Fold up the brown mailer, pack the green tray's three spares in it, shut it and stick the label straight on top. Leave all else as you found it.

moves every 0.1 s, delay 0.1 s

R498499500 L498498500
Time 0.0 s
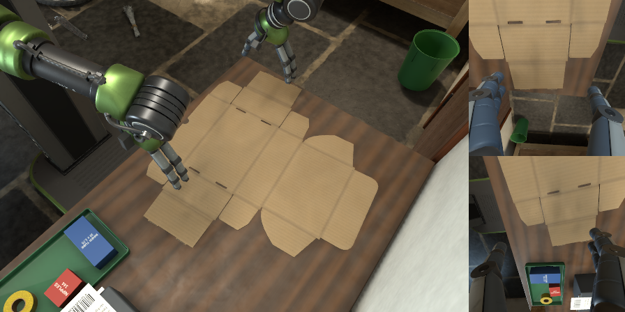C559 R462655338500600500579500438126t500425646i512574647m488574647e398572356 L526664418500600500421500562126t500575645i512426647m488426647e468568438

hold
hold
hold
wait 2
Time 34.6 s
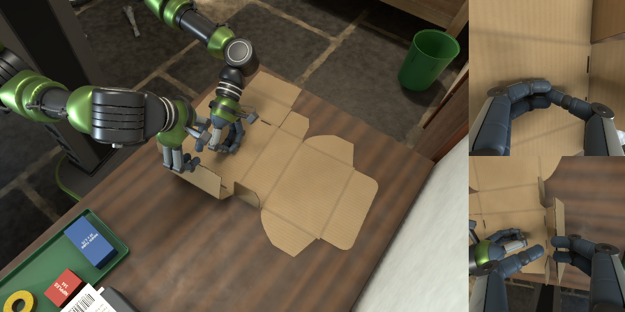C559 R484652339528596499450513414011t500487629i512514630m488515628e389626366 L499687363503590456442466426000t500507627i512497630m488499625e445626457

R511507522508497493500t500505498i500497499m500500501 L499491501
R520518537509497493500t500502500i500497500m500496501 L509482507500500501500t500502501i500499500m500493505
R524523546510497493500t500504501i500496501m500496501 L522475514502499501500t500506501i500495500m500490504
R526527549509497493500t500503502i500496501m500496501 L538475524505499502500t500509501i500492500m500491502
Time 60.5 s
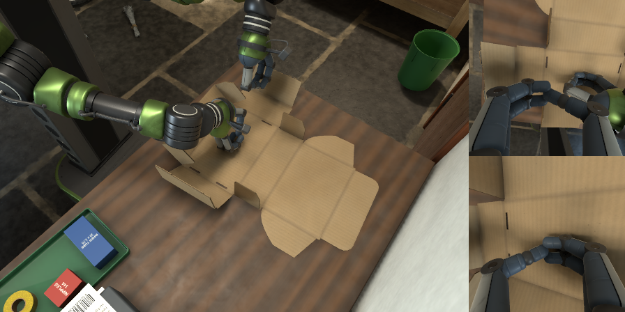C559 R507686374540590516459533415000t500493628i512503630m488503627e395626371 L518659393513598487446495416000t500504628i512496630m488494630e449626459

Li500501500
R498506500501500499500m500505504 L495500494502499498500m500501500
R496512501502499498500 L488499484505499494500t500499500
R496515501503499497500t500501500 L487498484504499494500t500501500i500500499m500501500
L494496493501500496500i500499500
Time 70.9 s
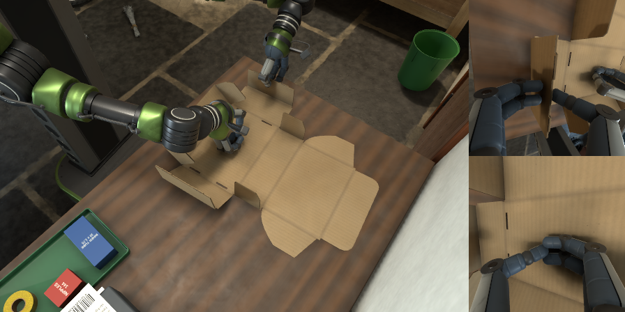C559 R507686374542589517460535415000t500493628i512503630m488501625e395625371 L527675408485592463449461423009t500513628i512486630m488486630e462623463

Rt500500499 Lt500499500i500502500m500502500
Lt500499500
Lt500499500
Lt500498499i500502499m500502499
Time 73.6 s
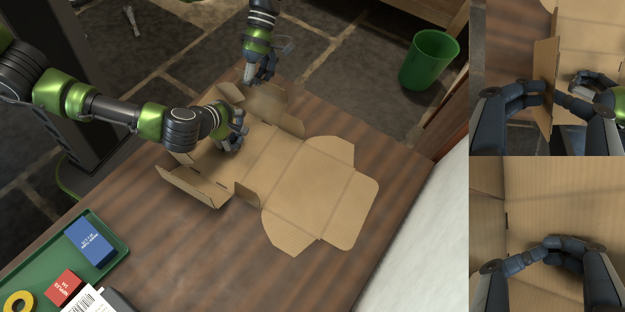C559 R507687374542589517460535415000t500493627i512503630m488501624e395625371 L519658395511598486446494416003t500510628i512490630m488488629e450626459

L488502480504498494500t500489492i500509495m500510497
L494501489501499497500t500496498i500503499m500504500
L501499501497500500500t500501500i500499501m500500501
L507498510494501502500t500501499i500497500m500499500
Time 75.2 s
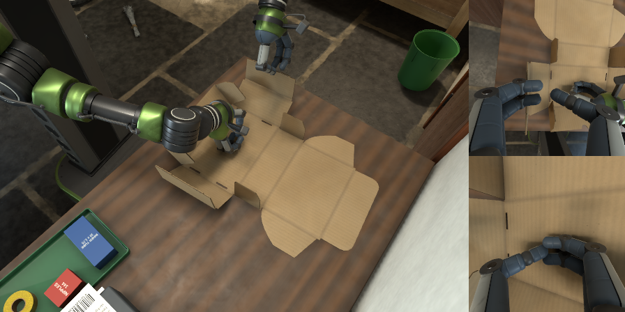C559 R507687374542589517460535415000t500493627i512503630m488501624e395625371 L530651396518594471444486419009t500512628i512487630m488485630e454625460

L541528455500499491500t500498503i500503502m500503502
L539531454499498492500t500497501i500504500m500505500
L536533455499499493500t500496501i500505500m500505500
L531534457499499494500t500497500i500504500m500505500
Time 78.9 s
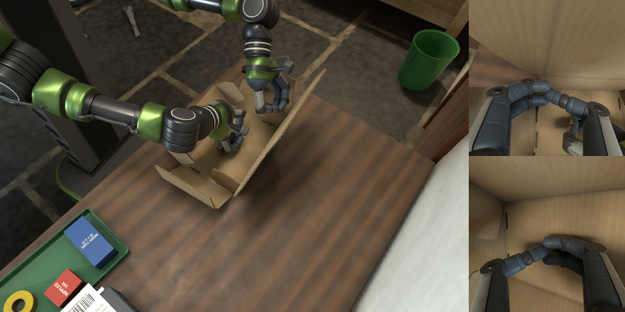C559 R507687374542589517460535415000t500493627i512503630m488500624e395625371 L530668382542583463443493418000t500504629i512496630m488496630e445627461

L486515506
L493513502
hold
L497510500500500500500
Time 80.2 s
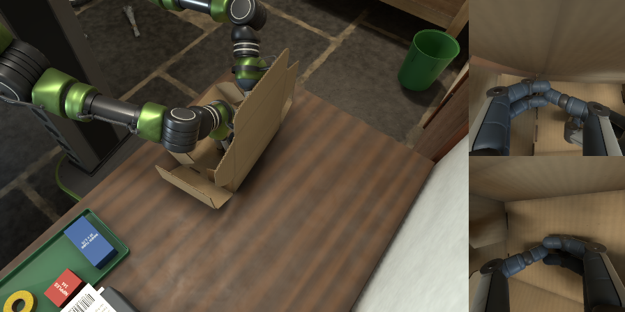C559 R507687374542589517460535415000t500493627i512503630m488501624e395625371 L526670383545581462443494418000t500504629i512496631m488496628e439628465

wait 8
R496512503
R496504503
R496494503
R496480502502501500500
R495466500
R490454496500502501500m500502502
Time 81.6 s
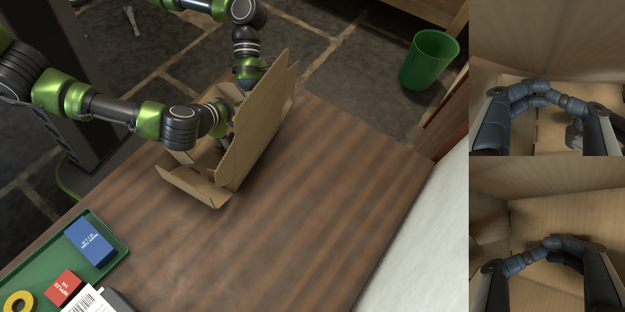C559 R506684375542589518460536416000t500493628i512503630m488507629e394626371 L526670384544581463443494418000t500504629i512496631m488496628e439628465

R481451493499501504500t500507495i500495496m500495497
R469453489498502509500t500513490i500490493m500489494
R458458486498502512500t500514489i500488492m500488493
R450465484497502515500t500508494i500492495m500493496
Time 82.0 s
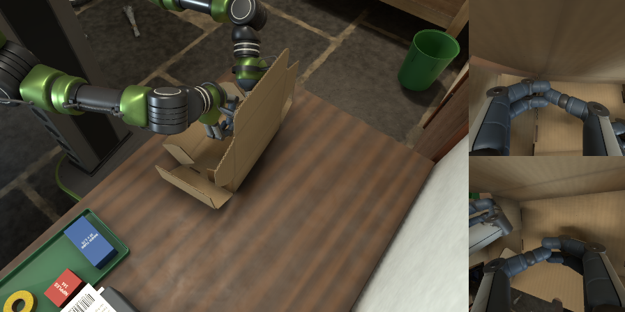C559 R500669373538591517457533416000t500498624i512501628m488503628e389627372 L526670383544581463443494418000t500504629i512496631m488496628e438628465

R444474483497502516500t500503498i500496498m500498499
R440487483496502517500t500499501i500499500m500501501
R439499484496502517500t500495503i500503502m500504503
R442506486496501516500
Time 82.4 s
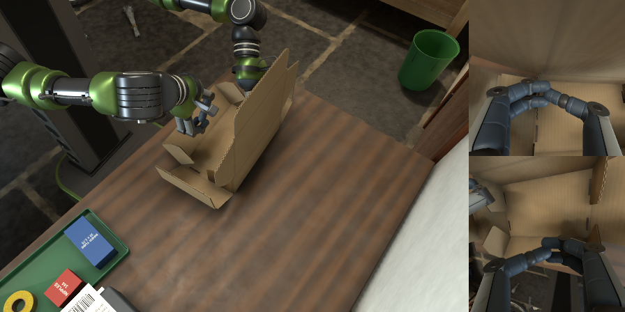C559 R483662367523596513451523416000t500497625i512502629m488504629e383628373 L526670383544581463443494418000t500504629i512496631m488496628e438628465

R448509488496501514500
R457509490497500511500t500498501m500501500
R467508493497500508500
R480505496498500505500t500506496i500495497m500495497
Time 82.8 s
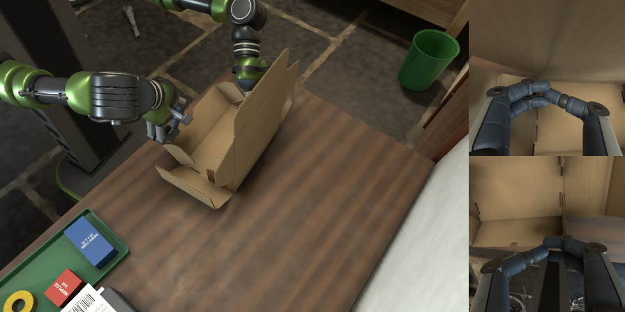C559 R467664364509599509447513416000t500494627i512504630m488507630e375629375 L526670383544581463443494418000t500504629i512496631m488496628e439628465

R489503498t500512490i500490493m500489493
R496501499t500515488i500487491m500487492
R499500500500500501500t500509493i500492494m500492495
R500500500t500504498i500496498m500497499
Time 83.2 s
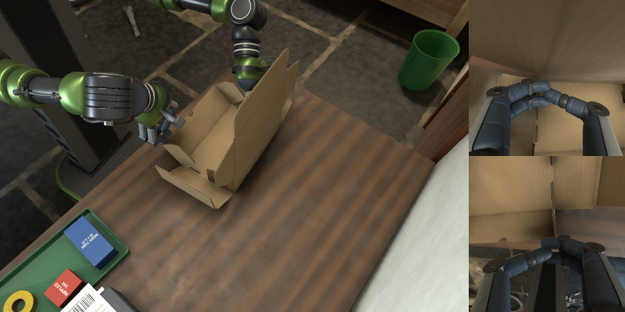C559 R463665363506600508447510416000t500498623i512501628m488502627e373629376 L526670383544581463443494418000t500504629i512496631m488496628e439628465

Rt500501500i500499500m500500501
Rt500497503i500502502m500503502
Rt500495503i500503502m500504502 Lt500500499
hold
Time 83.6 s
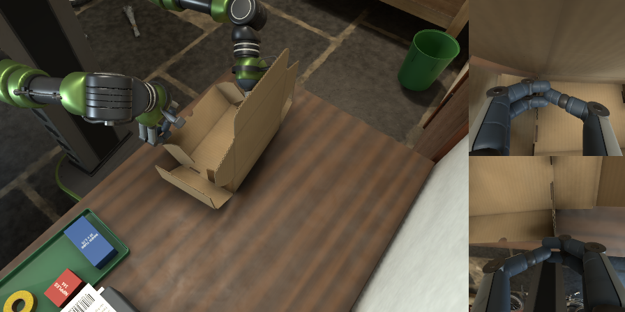C559 R464665363506600508447510416000t500496625i512503630m488504629e373629376 L526670383544581463443494418000t500504629i512496631m488496628e439628465

hold
R503506498t500500499i500499499m500499499
R508511496t500509494i500493495m500493495
R513512493t500515489i500488492m500488492
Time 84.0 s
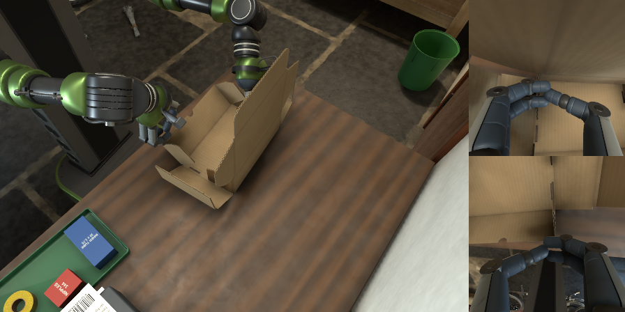C559 R464666363506600508447510416000t500494626i512504630m488505630e373629376 L526670383544581463443494418000t500504628i512496630m488496628e439628465

R518509490499500500500
R521506487499500499500t500506495i500494496m500494497
R523503486498500498500t500502499i500497499m500498500
R523505485t500498501i500501501m500501501 Li500501499
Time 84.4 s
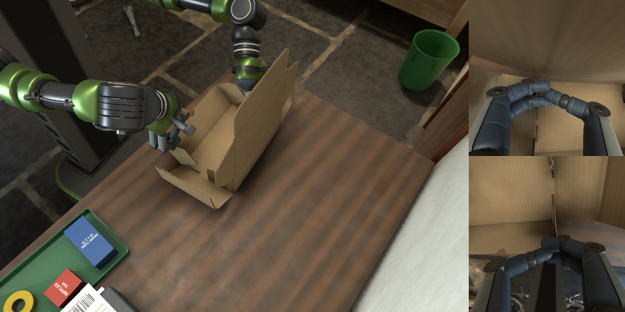C559 R469668360506600507447509416000t500498623i512500627m488502627e378629374 L526670383544581463443494418000t500505628i512496630m488496628e439628465

R523507485499500498500t500495503i500504503m500504502
R523509485499500498500t500495503i500505503m500504502
R522511485499500498500
R521512486498500497500 Lt500499500i500501500
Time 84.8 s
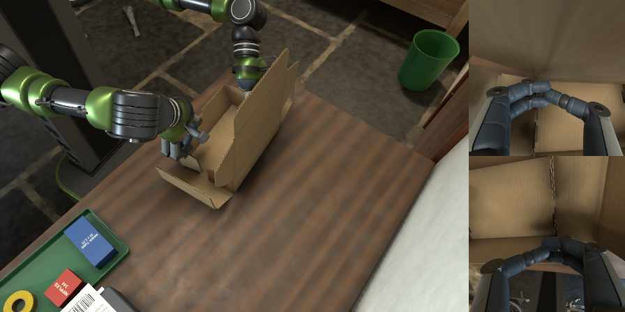C559 R477669355508599506447509416000t500494625i512502628m488506630e384628372 L526670383544581463443494418000t500505628i512497630m488496627e439628465

R520513486498500496500
R519512487497500494500t500502498i500499500m500499500
R517512488496500493500t500510493i500492496m500494498
R516512489495500492500t500516488i500487492m500491497
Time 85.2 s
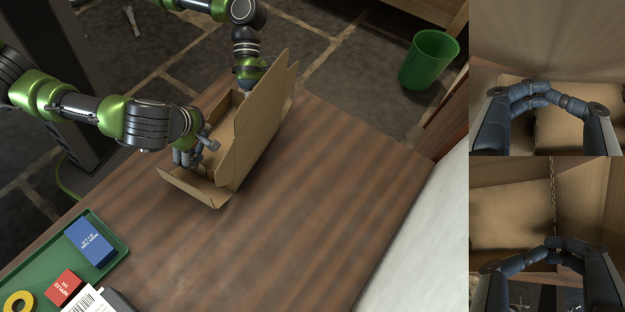C559 R483672351512599503447509415000t500493626i512504630m488502625e389627369 L526670383545581462443494418000t500504628i512496630m488496628e439628465

R515512489494500491500t500511492i500491494m500495499
R515513490494500491500t500505497i500496498m500500503
R514514490495500491500t500501500i500499500m500503505
R509512493496500494500t500497502i500503501m500506506
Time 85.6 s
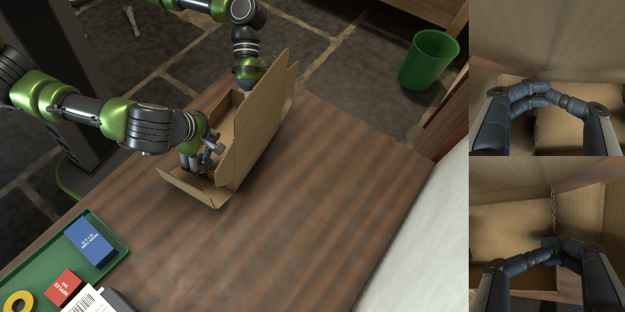C559 R488673347521598497448509415000t500497624i512501628m488500624e389627369 L526670383545581462443494418000t500504628i512496630m488496628e439628465

R504509496498500496500t500495503i500504502m500507507
Rt500496502m500507506
hold
hold
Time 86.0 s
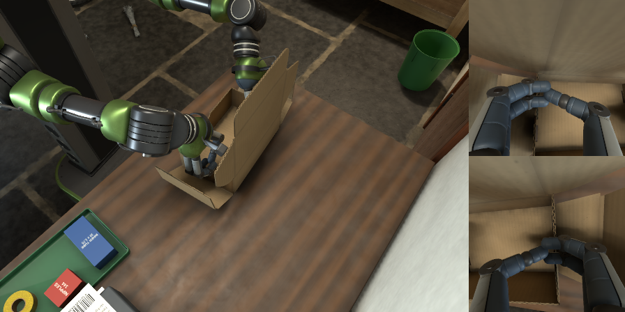C559 R490674346525597494449508415000t500493626i512501628m488502626e389627369 L526670384545581462443494418000t500504628i512496630m488496628e439628465

hold
Rm500505504
Rt500500501m500504504
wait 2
Ri500503503
hold
Rm500503504
Rt500501500 L495505502500500502500
L491498506501500504500
L486488510503500506500
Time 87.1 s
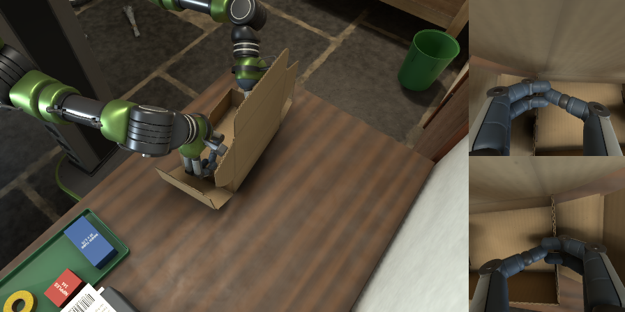C559 R490674346526597494449508415000t500492627i512501628m488502626e389627369 L526670384544581462443494418000t500504628i512496630m488496628e439628465

Ri500503503m500503504 L484478513503500508500
L486468515503501511500t500501500m500499501
L490464516502502515500t500504501i500497500m500497501
L497463516501504518500t500509501i500492500m500492501
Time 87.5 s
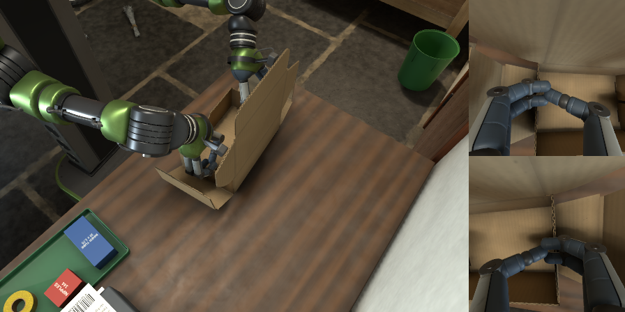C559 R491674346526596494449508415000t500492627i512501627m488502626e389627369 L521665387538586465443492418000t500505628i512497630m488496630e437628466

L502465517500504519500t500510501i500490501m500491501
Ri500503503 L506470519500504517500i500492500
L509478522500503513500t500505500i500493500m500494500
L512486525500502508500t500506500i500493500m500493500
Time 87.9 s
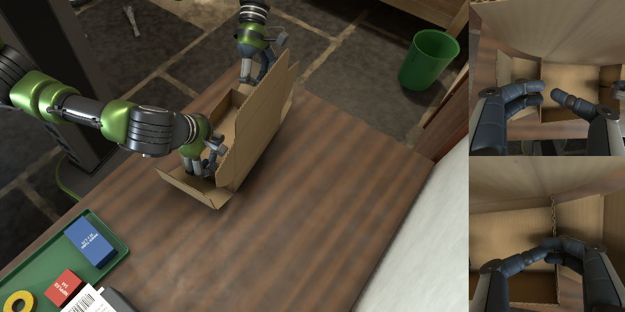C559 R491674346526596494449509415000t500492627i512501627m488502627e389627369 L520654392520591464442481420010t500515630i512488631m488487631e444627463

L515492527
L516496528500501502500t500506500i500494500m500494500
L517499528500501502500
L516503527499501503500t500505500i500495500m500495500
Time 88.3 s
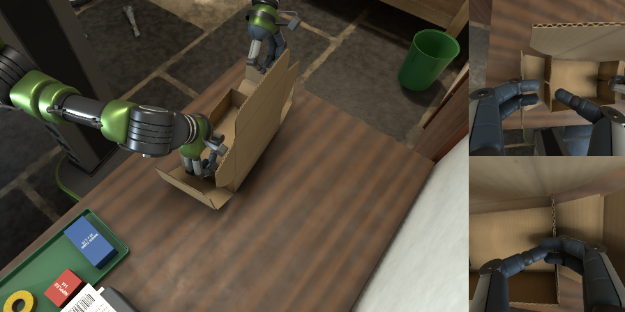C559 R491674346526596494449508415000t500492627i512501627m488502627e389627369 L524651400513592463443477422023t500521630i512481631m488481631e449626463

L515506525498501504500i500496500
L515509524497501506500t500505500i500495500m500495500
L514511522496502507500
L513513521496502509500t500505500i500495500m500495500
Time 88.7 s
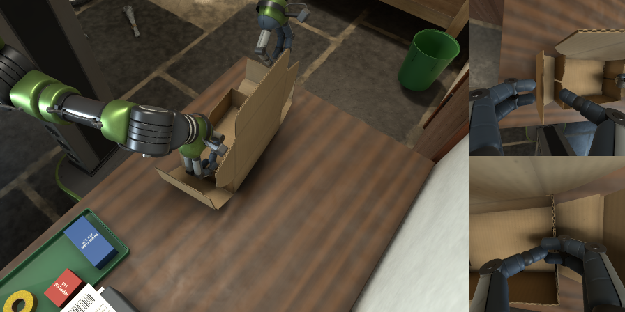C559 R491674346526596494449508415000t500492627i512501627m488502627e389627369 L529652408509592461443473423033t500526630i512475631m488475631e453626465

Ri500502503 L512513520496503509500
L511515518494503510500t500505500i500495500m500495500
L510518515492503510500
L507523511490503510500t500505504i500494504m500494504
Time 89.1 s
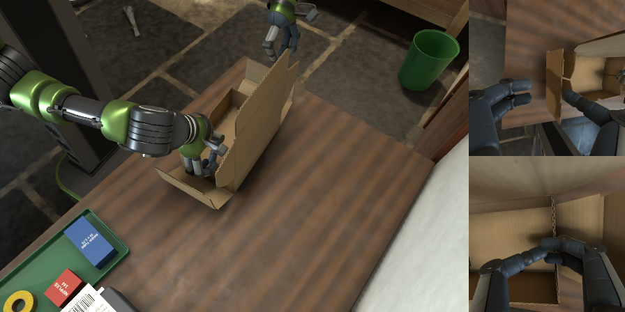C559 R491674346526597494449508415000t500492627i512501627m488502627e389627369 L533656415499590457443464426044t500531630i512470631m488470631e459624466

L506527508487504510500i500496504m500496504
L503530504485504510500t500505506i500495506m500495506
L501530500484503510500
L495525493484503509500t500502503i500498503
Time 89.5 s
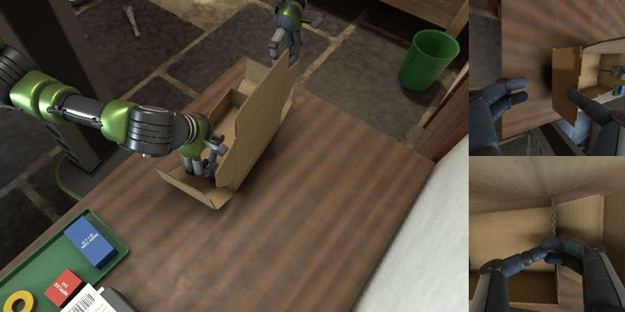C559 R491674346526597494449508415000t500492627i512501627m488502627e389627369 L535664417487583446446449434056t500537634i512464635m488464636e466621467

L488514484485503507500
L482504475486503506500t500499500i500501500m500501500
L478498470488503504500
L477496467489503501500t500500501i500500501m500500501
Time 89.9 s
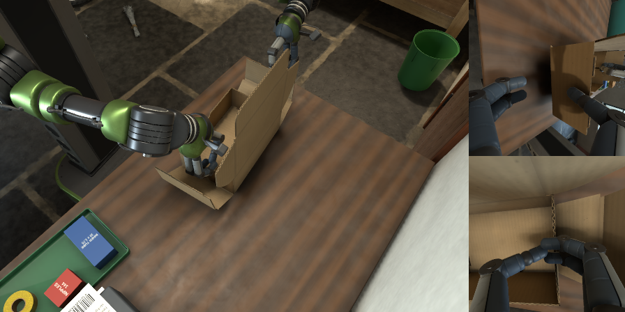C559 R491674346525597494449508415000t500492627i512501627m488502627e389627369 L532669414478572434449434445059t500539637i512462638m488462638e470619467

L478496465491502496500i500499500m500499500
L480496464493500490500t500502502i500499501m500499501
L481498463494499484500i500499501m500499501
L481500464496497480500
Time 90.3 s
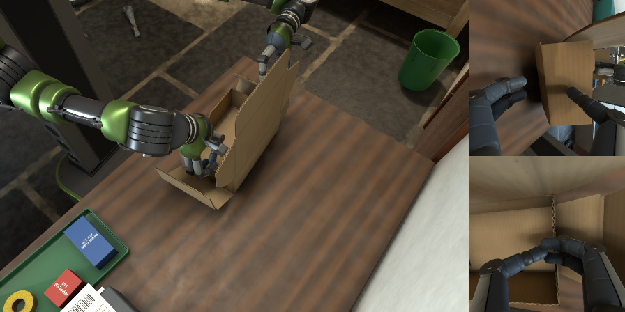C559 R491674346525597494449508415000t500492627i512501627m488502627e389627369 L526668403478565427446429454060t500539638i512462638m488462638e466621465

L482502466498495478500t500501501
L484505471502493478500t500500499i500501499m500501499
L487507475507491480500
Ri500503503 L490508480512489483500t500498500i500502500m500502500
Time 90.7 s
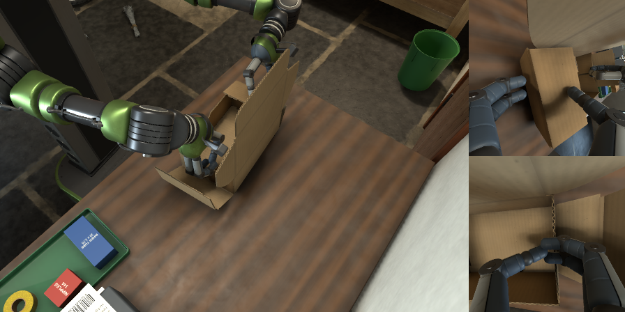C559 R491674346526597494449508415000t500492627i512500627m488502627e389627369 L521668393495566425434441453062t500540639i512461639m488462639e454625464

L494508485515487485500t500499499i500500499m500500499
L496508489517487486500
L499508492517486487500t500499499
L500507494515488489500t500499499i500501500
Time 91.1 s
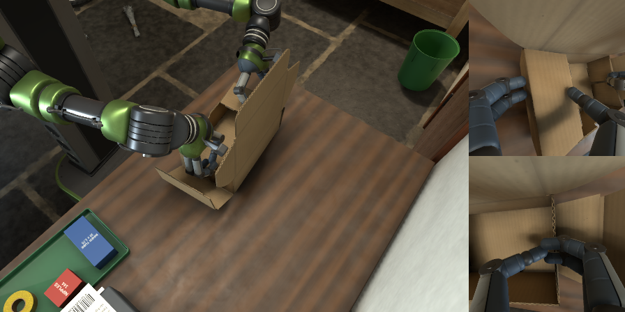C559 R491674346526597494449508415000t500492627i512501627m488502627e389627369 L519671388516575436432461438060t500539637i512462638m488463638e442628466

hold
hold
Lt500499500
hold
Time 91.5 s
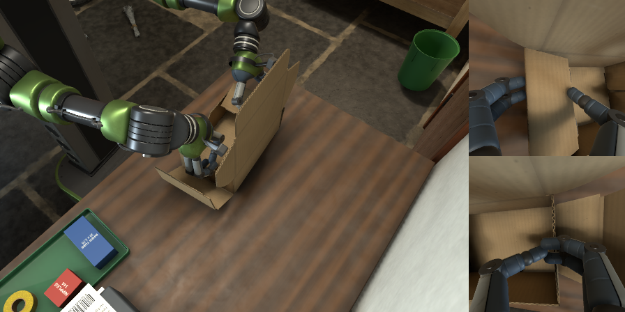C559 R491674346526596494449509415000t500492627i512501627m488502626e389627369 L519673386529580448436476427060t500539636i512462638m488462638e438628467

hold
L501503499506496496500m500500501
L503506499511492493500t500499501i500502501
L505510501515488489500
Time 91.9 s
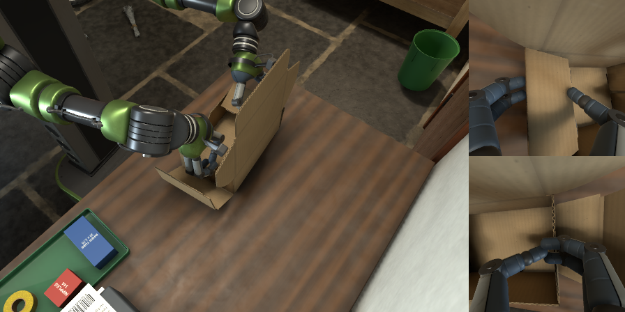C559 R491674346526596494449508415000t500492627i512501627m488502626e389627369 L519673387531581451437479425059t500539636i512462638m488462638e437628467

L507512504514487487500t500502504i500498503m500498503
L508513509509490487500t500502505i500497503
Rm500503504 L508514512503494489500t500500501i500499499m500500499
L508513511500497492500i500501498
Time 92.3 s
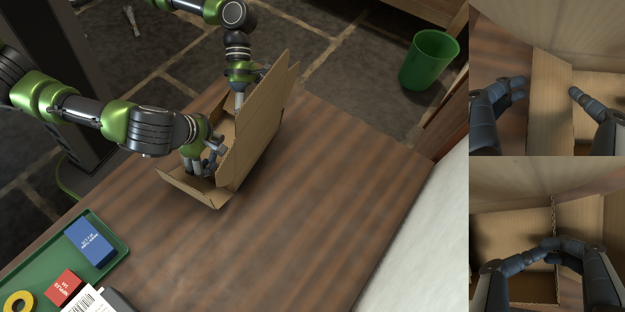C559 R491674346526596494449509415000t500492627i512501627m488502626e389627369 L521676388546582465445496417065t500543640i512461641m488460641e434629468

L507515508t500496501i500504495m500504495
Rt500501500i500502503 L506514505t500488500i500503500m500503500
L506514503i500502502m500502502
L506515502
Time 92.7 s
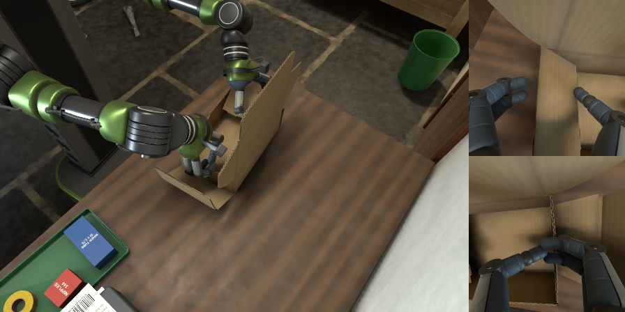C559 R490674346526596494449509415000t500492627i512501628m488502627e389627369 L522676389550578463445496416068t500549639i512464638m488464638e431629470

L506515502
L506515502
L507516502
L507516502
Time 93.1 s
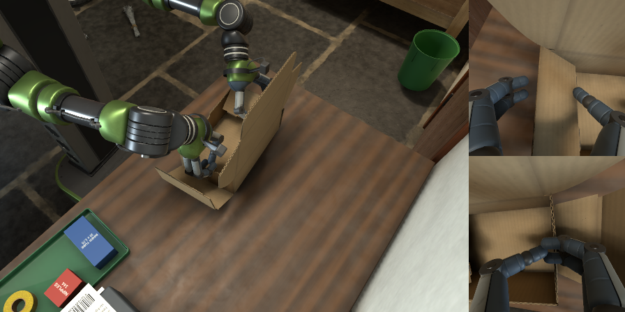C559 R490674346526596494449509415000t500492627i512501628m488502627e389627369 L522677389550578462445495417066t500548638i512465640m488464640e432629469

L507517502
L507517502
L508517502
L508518502
hold
Rt500502500
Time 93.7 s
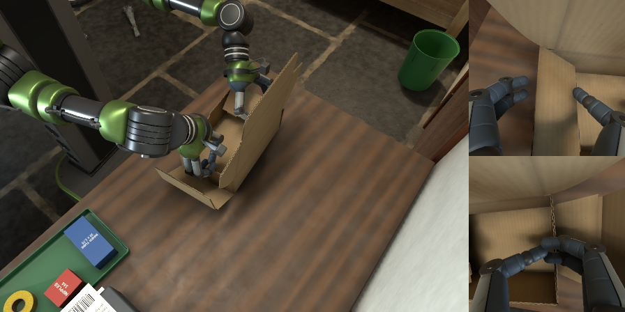C559 R490674346526596494449509415000t500492627i512501628m488502627e389627369 L522677389549578462445494417065t500547637i512465640m488465640e432629469

hold
hold
hold
hold
hold
hold
hold
hold
hold
hold
hold
hold
hold
hold
hold
hold
hold
hold
L507517502
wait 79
L507518502
hold
hold
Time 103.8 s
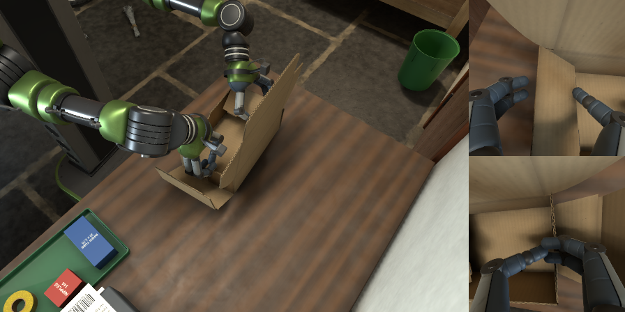C559 R490674346526596494449509415000t500493628i512501628m488502627e389627369 L522677388549578462445494417065t500547637i512465640m488465640e432629469

hold
hold
hold
hold
hold
hold
hold
hold
hold
hold
hold
Rt500502500
hold
hold
hold
hold
hold
hold
hold
hold
Rt500501499
hold
hold
hold
hold
hold
hold
hold
hold
hold
hold
hold
hold
hold
hold
hold
hold
hold
hold
hold
hold
hold
hold
hold
hold
hold
hold
hold
hold
hold
hold
hold
hold
hold
hold
hold
hold
hold
Ri500502502
hold
hold
hold
hold
hold
hold
hold
Rt500501499
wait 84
Lt500489502
Lt500491503i500498501m500499501
Lt500494504i500496502m500496502
Lt500495504i500495502m500495502
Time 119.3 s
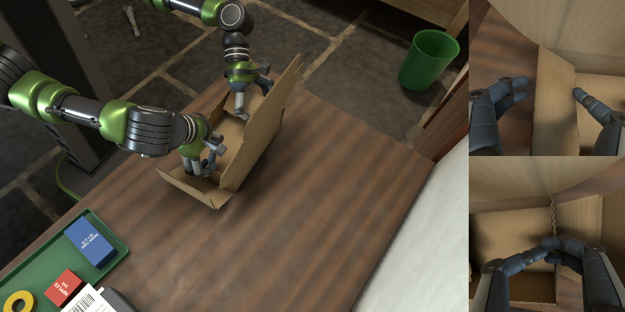C559 R490674346526596494449509415000t500493628i512501629m488502627e389627369 L522677388549578461445494417066t500547637i512464640m488464640e432629469

Lt500494504m500496502
Lt500492504
Lt500491501i500504493m500505493
Lm500505493
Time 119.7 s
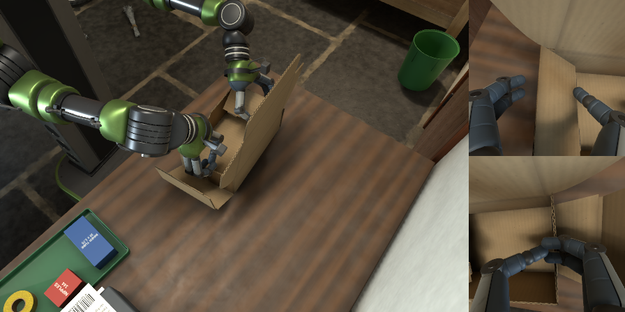C559 R490674346526596494449509415000t500493628i512502629m488502627e389627369 L523677389549578461444494417071t500548639i512460642m488459642e432629469

Lt500492500i500504493m500504493
Li500504494m500504494
Li500505495m500505495
L506517501i500505497m500505497
Li500504499m500504499
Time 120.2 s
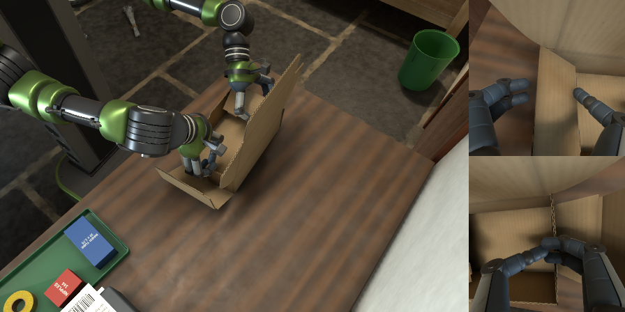C559 R490674346526596494449509415000t500493628i512501629m488502627e389627369 L523677389549578461445494417062t500548636i512468631m488468632e432629469

Li500505500m500505500
Li500505500m500505500
Li500505500m500505500
Li500505500m500505500
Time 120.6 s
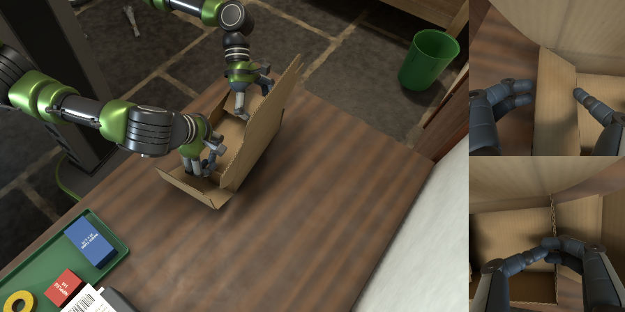C559 R490674346526596494449509415000t500493628i512501629m488502627e389627369 L523677389550578462445494417057t500548636i512474631m488474631e432629469

Li500505500m500505500
Li500505500m500505500
Li500505500m500505500
Li500505500m500505500
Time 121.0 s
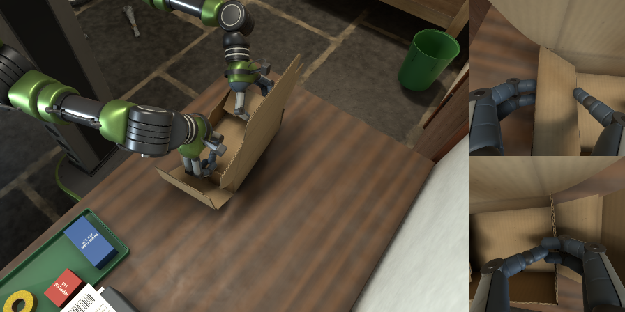C559 R490674346526596494449509415000t500493628i512501629m488502627e389627369 L523677389550578462445494417051t500548636i512479631m488479631e432629469

Lt500490501i500501500m500501500
Lt500485499i500502498m500502498
hold
Li500502499
hold
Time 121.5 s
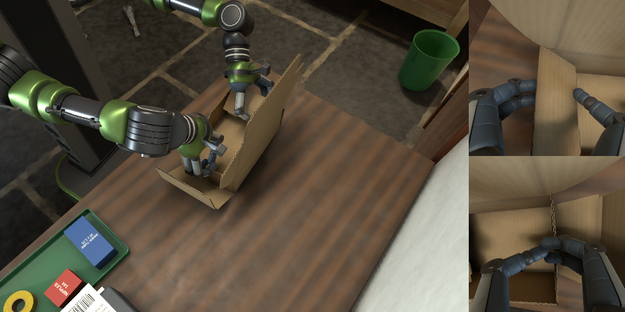C559 R490674346526596494449509415000t500493628i512501628m488502627e389627369 L523677388550578462445494417049t500547635i512480630m488481630e432629469

hold
Lt500491501m500502500
Lt500497500i500501500m500501500
Lt500501501i500499500m500499500
Lt500502503i500498500m500498500
Lt500502503i500498500
hold
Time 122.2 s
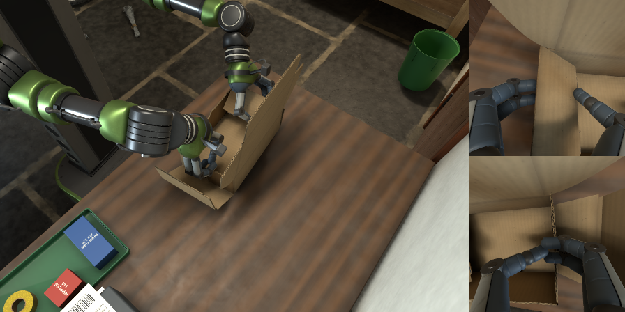C559 R490674346526596494449509415000t500493628i512501628m488502627e389627369 L523678389550578462445495417052t500548635i512479630m488479630e432629469

Lt500489500i500505500m500505500
Lt500489500i500505500m500505500
Li500505500m500505500
Lt500485500i500502499m500502499
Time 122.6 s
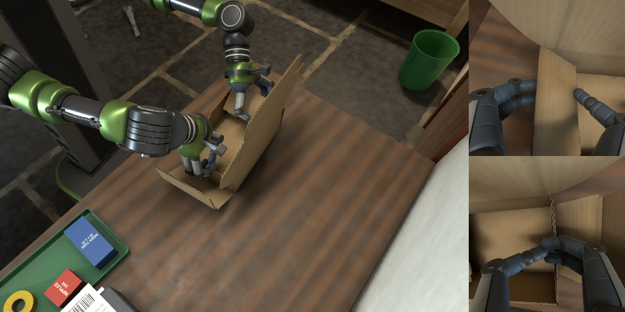C559 R490674346526596494449509415000t500493628i512501628m488502627e389627369 L523678388550578462445494417049t500547635i512481631m488481631e432629469

hold
hold
Lt500486500
hold
hold
Lt500490500i500502499m500502499
Lt500497500i500501500m500501500
Lt500501501i500499500m500499500
Lt500503503i500498500m500498500
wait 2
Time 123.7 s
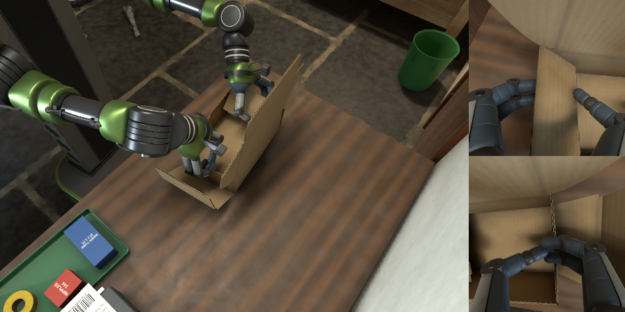C559 R490674346526596494449509415000t500493628i512501628m488502627e389627369 L523678388550578462445495417051t500547635i512479631m488479631e432629469

Lt500489500i500505500m500505500
Lt500489500i500505500
Li500505500m500505500
Lt500485500i500503499m500503499
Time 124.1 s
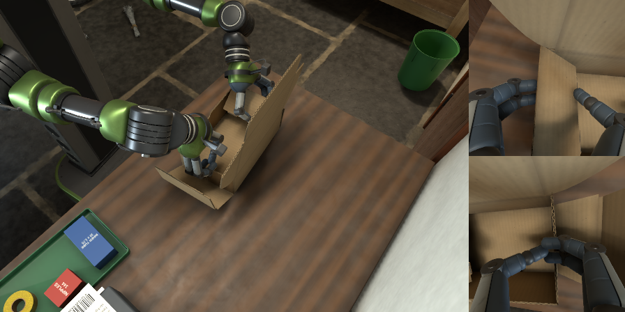C559 R490674346526596494449509415000t500493628i512501628m488502627e389627369 L523678388550578462445494417049t500547635i512480631m488481631e432629469

Lt500485499m500503498
hold
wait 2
Ri500502502 L503510501500503503500t500490500i500502499m500502499
L501505499496508508500t500497500i500501500m500501500
